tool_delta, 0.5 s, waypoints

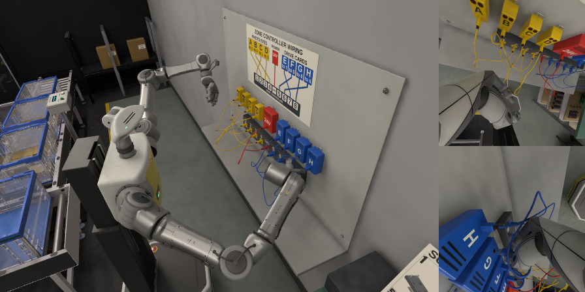R 233 792 897, 38 -1 92, 0 100 1, 0, tips 17 39 134, 18 62 135, 7 48 68, -11 47 60. L -108 685 1297, -12 38 -92, -34 -88 -32, 10, tips 15 -32 134, 16 -69 135, 7 -47 80, -11 -43 71. Base. Camera 1856, -6 60 80, 100 10 0

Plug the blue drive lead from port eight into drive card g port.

R506499507492499502501t504532485i506468484m500499500r500499500 L500500501500500500501t500500500i501501500m500500500r500500500 B500500500
